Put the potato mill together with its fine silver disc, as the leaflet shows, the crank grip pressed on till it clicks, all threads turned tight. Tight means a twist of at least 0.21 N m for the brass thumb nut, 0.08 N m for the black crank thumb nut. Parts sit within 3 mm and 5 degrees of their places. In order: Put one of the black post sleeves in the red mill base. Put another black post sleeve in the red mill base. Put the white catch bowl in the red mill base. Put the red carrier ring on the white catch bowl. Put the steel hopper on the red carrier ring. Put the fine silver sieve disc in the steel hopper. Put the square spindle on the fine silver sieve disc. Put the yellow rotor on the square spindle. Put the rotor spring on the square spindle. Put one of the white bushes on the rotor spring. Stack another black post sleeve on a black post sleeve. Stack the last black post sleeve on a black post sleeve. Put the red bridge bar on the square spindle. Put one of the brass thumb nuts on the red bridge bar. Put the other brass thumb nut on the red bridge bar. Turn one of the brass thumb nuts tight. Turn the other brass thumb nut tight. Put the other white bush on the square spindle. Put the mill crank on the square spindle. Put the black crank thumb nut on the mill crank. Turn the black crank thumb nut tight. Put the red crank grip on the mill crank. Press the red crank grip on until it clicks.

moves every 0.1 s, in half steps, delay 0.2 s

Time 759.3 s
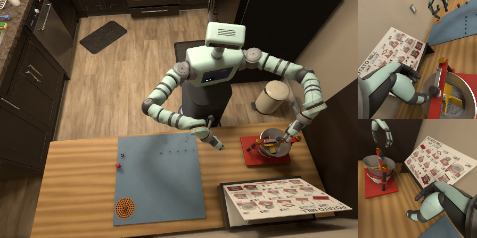C565 R543734324521596520564502423018t513518604i513560605m505537562e457711371 L635731335500600500552500585038t513486604i518435605m504435605e672713417

R404484502477500529500
R406484502477500529500
R420486504481500526500
R436490504485500522500
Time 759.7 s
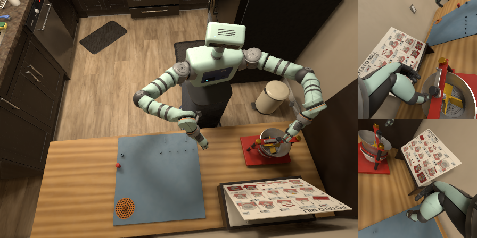C565 R519731323497600501563502422018t513518604i513560605m505537562e446707381 L635731335500600500552500585038t513486604i518435605m504435605e672713417

R462492501492500514500
R486494502
hold
R502498502
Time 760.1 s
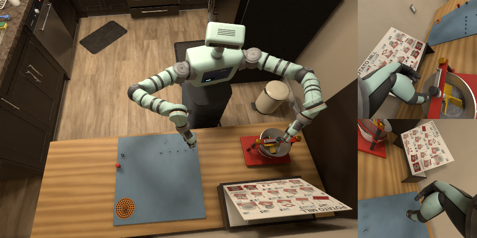C565 R509729323487599494563503422018t513518604i513560605m505537562e443706385 L635731335500600500552500585038t513486604i518435605m504435605e672713417

hold
hold
hold
R502496506 L502498502
L502498502
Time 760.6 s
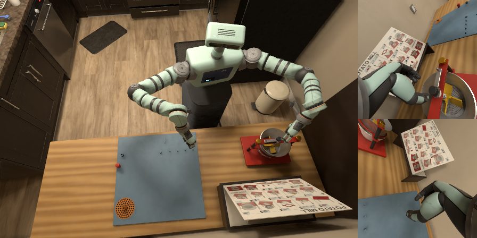C565 R509729323487599494562504422018t513518604i513560605m505537562e443706385 L635731335500600500552500585038t513486604i518435605m504435605e672713417

R502496504
hold
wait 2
B501498495
B502493486
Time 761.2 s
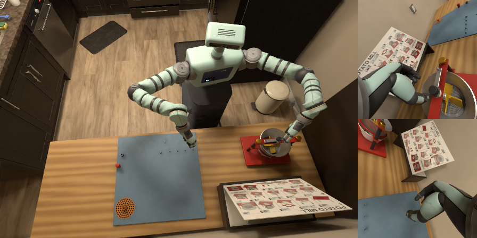C565 R510729324487599494562504422018t513518604i513560605m505537562e443706385 L635731334500600500552500585038t513486604i518435605m504435605e672713417

B503487475
B504482465
B505477455
B505473446
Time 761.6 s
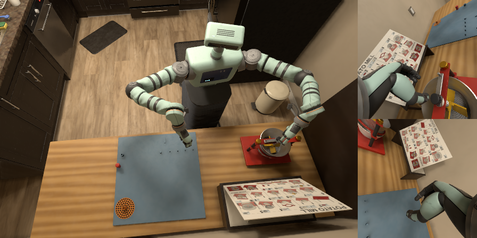C565 R500729325486599495558504419018t513518604i513560605m505537562e433706391 L625731328499600500557500582038t513486604i518435605m504435605e664713406

B506469439
B507465433
B507463428
B507462424
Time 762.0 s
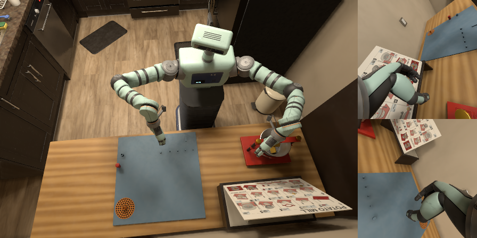C565 R458729332486599498541504409018t513518604i513560605m505537562e408706408 L582731310499600500572500569038t513486604i518435605m504435605e639713381

B507460422
B507460422
B507461423
B507462426
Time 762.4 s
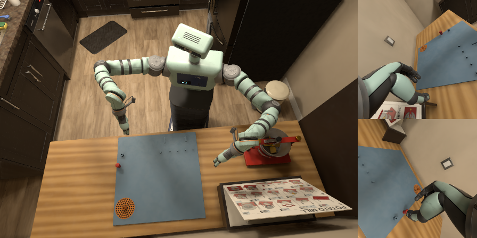C565 R418729348486599501521504402018t513518604i513560605m505537562e383706437 L535731301500600501585500553038t513486604i518435605m504435605e600713357

B507465431
B507468436
B506471443
B505475451
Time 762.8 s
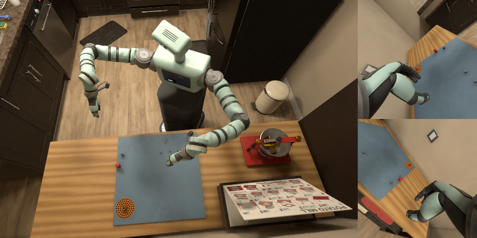C565 R376730377487599504496503400018t513518604i513560605m505537562e366706468 L478731304500600500595500530038t513486604i518435605m504435605e561713342

B504480460
B503485470
B502490480
B501495491
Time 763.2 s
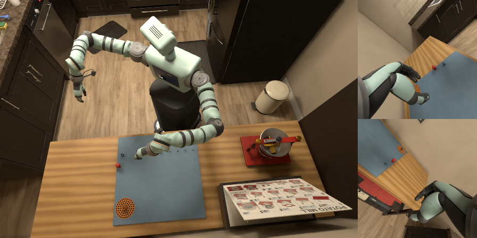C565 R357730397487599506484503401018t513518604i513560605m505537562e359706487 L449731311500600500598500518038t513486604i518435605m504435605e537713338

hold
hold
hold
hold
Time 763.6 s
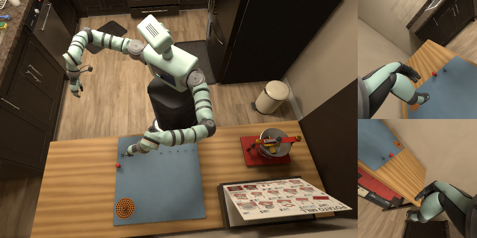C565 R356729399487599506482504402018t513518604i513560605m505537562e358706489 L446731311500600500599500516038t513486604i518435605m504435605e533713338

hold
L482516502500494500500t500501500m500499500
L466536497500486500500
L450554495500480500500
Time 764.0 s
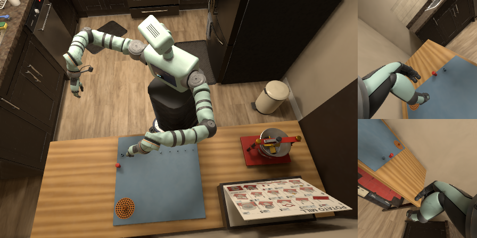C565 R356729399487599506482504402018t513518604i513560605m505537562e358706489 L446731311500600500599500517038t513486604i518435605m504435605e532714338

L438566494500476500500
L432570494498474500500
L430572496498472502500
L430574496498472502500
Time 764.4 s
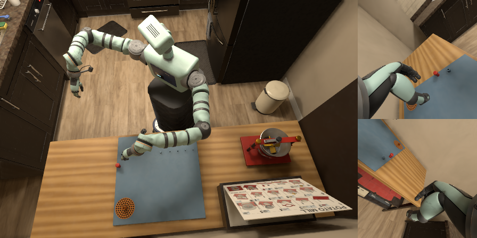C565 R356729399487599506482504402018t513518604i513560605m505537562e358706489 L434745310501600501595499532040t513487604i518435605m504434605e522719337

L432574494498472500500
L432572494498472500500
L430572494498474502500
L430572494498474502500
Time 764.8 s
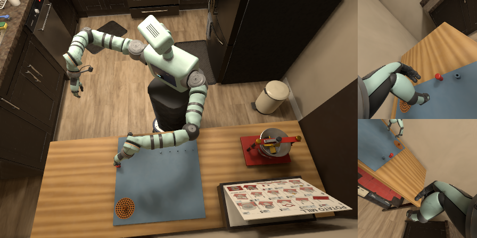C565 R356729399487599506482504402018t513518604i513560605m505537562e358706489 L416763308501600501584499554040t513487604i518435605m504434605e507726339

L438570494498474502500
L458558497498482502500
L482542500498492502500
L496522502
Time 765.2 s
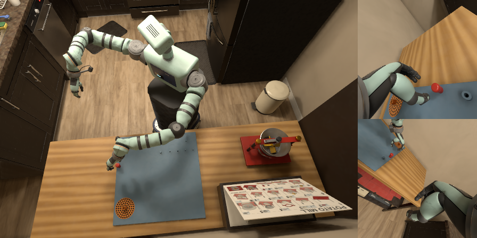C565 R355729399487599506482504402018t513518604i513560605m505537562e358706489 L403778307501600501575499567040t513487604i518435605m504434605e491733345

hold
L504498500500498500500
hold
L504496502
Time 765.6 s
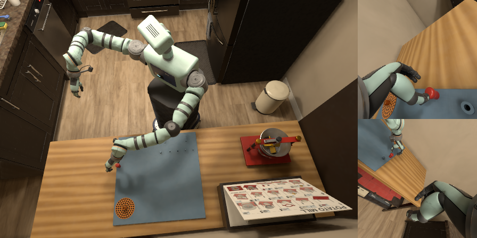C565 R356729399487599506482504402018t513518604i513560605m505537562e358706490 L402782306500600500573500569040t513487604i518435605m504434605e489734346

hold
hold
hold
hold
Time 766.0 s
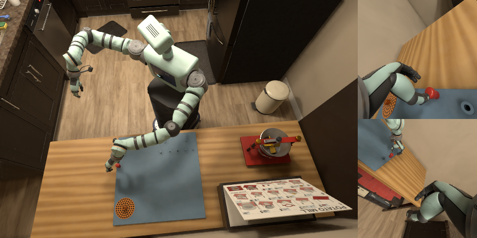C565 R356729399487599506482504402018t513518604i513560605m505537562e358706490 L402782306500600500573500569040t513487604i518435605m504434605e490734346

L510508508
L516522514
L514534510
L508538504
L504532502
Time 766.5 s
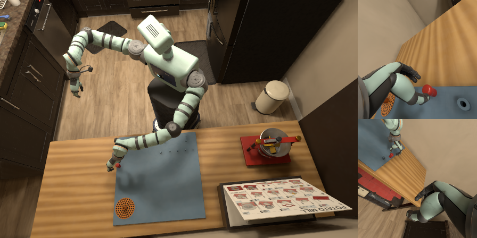C565 R356729399487599506482504402018t513518604i513560605m505537562e358706490 L403786308500600500573500569040t513487604i518435605m504434605e492737345

L502524502
L502510502
hold
L504496502
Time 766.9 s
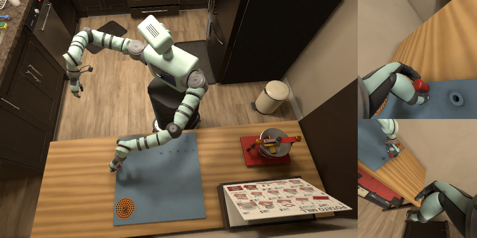C565 R356729399487599506482504402018t513518604i513560605m505537562e358706490 L403793308500600500573500569040t513487604i518435605m504434605e491740346

hold
Lt500497500i500502500m500503500
Lt500495500i500505500m500505500
Lm500505500
Lt500496500i500505500m500505500
Lt500497500i500505500m500505500
